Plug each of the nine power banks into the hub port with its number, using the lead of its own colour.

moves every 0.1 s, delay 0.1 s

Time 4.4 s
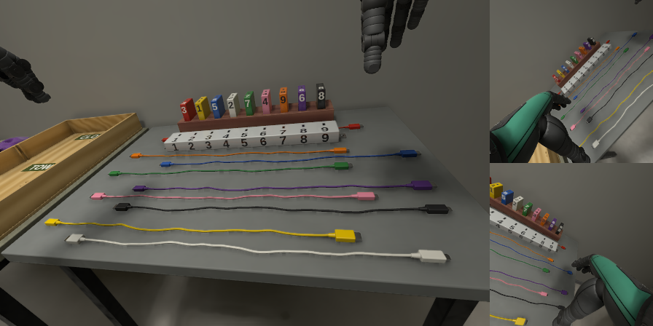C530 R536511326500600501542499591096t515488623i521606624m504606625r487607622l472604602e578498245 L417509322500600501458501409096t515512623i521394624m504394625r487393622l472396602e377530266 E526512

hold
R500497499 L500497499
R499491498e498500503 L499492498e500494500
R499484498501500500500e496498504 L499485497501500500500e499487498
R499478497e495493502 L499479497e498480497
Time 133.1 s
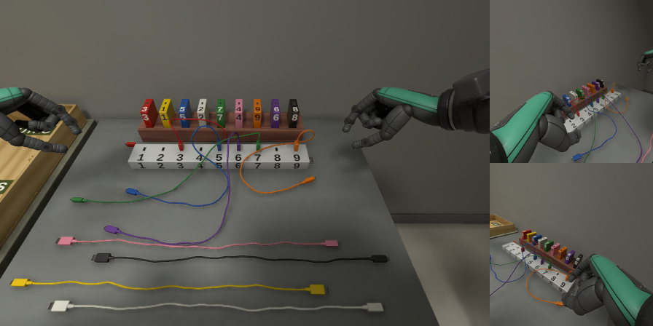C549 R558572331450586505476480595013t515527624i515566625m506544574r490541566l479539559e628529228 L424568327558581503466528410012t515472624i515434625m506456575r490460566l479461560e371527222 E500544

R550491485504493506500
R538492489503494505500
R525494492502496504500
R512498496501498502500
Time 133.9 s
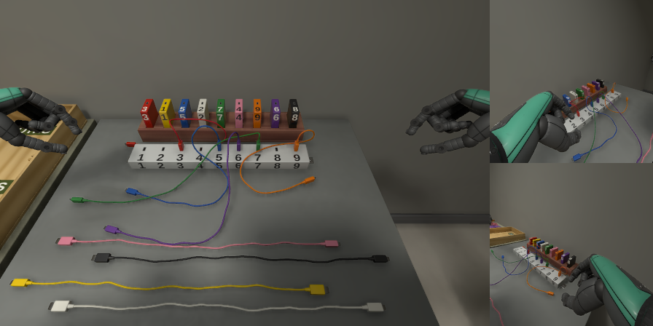C549 R578568324442581505469472591013t515527624i515566625m506544574r490541566l479539559e627526219 L424568327558581503466528410012t515472624i515434625m506456575r490460566l479461560e371527222 E500544

B493504500
B482510500
B471516500
B467519500
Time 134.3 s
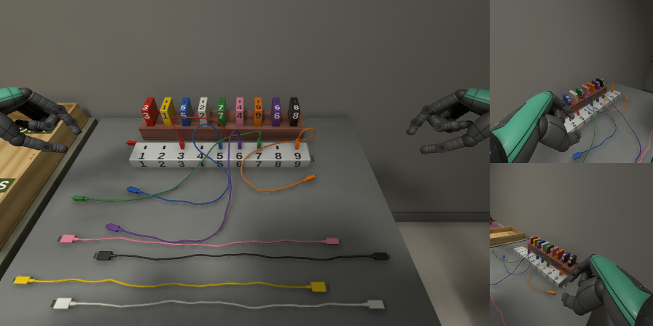C549 R578569324442581504469473591013t515527624i515566625m506544574r490541566l479539559e626526217 L424568326558582502466527410012t515472624i515434625m506456575r490460566l479461560e370527220 E500544

B472516500
B483510500
hold
hold
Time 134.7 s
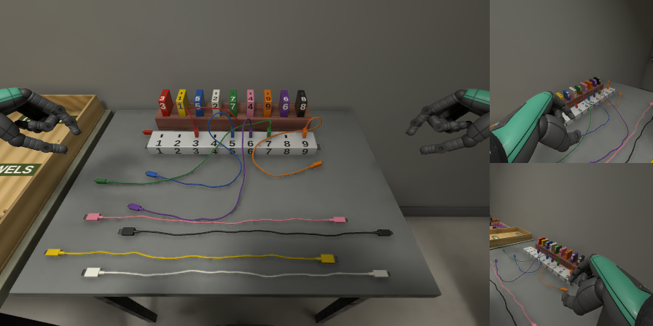C548 R578567325443582506469472591013t515527624i515566625m506544574r490541566l479539559e628526221 L424568327558581504466528410012t515472624i515434625m506456575r490460566l479461560e372528224 E500544

hold
hold
hold
hold
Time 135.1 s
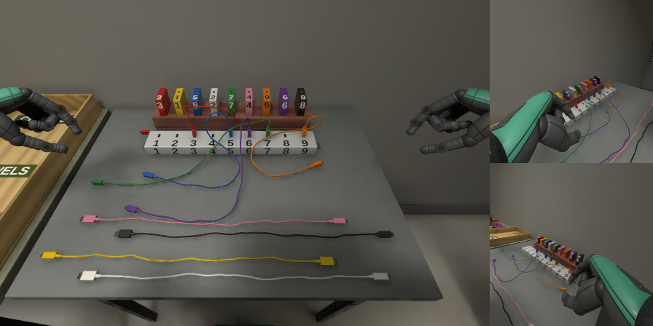C549 R578568324442581505469473591013t515527624i515566625m506544574r490541566l479539559e626526218 L424568327558582503466527410012t515472624i515434625m506456575r490460566l479461560e371527221 E500544

hold
hold
hold
hold
